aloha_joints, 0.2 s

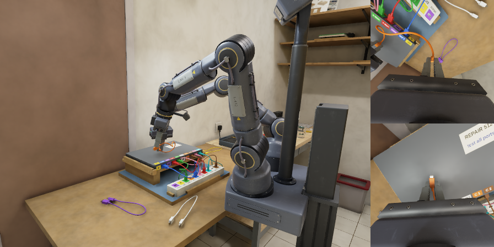R joints -34 64 -1 59 -32 64 78, 586 68 153, 23 -13 -97, -51 -86 0, 12. L joints 2 5 3 112 -28 51 -136, 429 269 257, 26 3 -96, -47 88 -10, 8. Torso joints 585. Base. Camera -185 984 543, 54 -81 -21, -83 -56 2
[0.029, 0.087, 0.059, 1.951, -0.495, 0.891, -2.378, 0.07, -0.589, 1.116, -0.026, 1.038, -0.565, 1.120, 1.353, 0.11, 0.585, 0.000, 0.000, 0.000]

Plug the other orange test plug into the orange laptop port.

[0.043, 0.147, 0.065, 1.971, -0.269, 0.901, -2.262, 0.00, -0.502, 0.981, -0.008, 1.243, -0.606, 0.993, 1.179, 0.00, 0.585, 0.000, 0.000, 0.000]
